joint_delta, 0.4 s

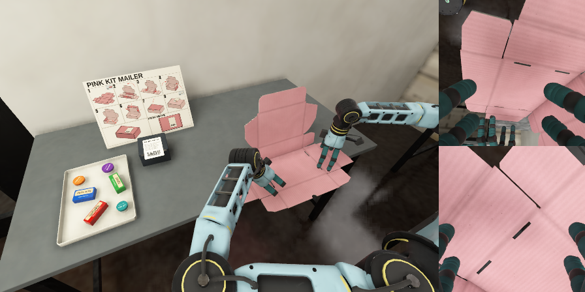R joints 84 38 -89 98 -95 88 108, 478 -130 59, -1 0 -100, -68 74 1, 107, tips 18 -62 131, 19 61 131, -19 62 131, -19 -62 131. L joints 89 73 -95 118 -71 57 52, 441 176 108, 12 -55 -82, 97 25 -2, 58, tips 18 35 119, 19 -39 124, -19 -39 124, -19 37 122. Torso joints 632. Base. Camera 105 499 701, 65 -27 -70, -39 -92 0

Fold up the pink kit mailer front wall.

R499286497224496488821499t500501500i500500500m500500500r500501499 L538299390646059610826480t500492492i500512486m500512486r500490489 B500500500
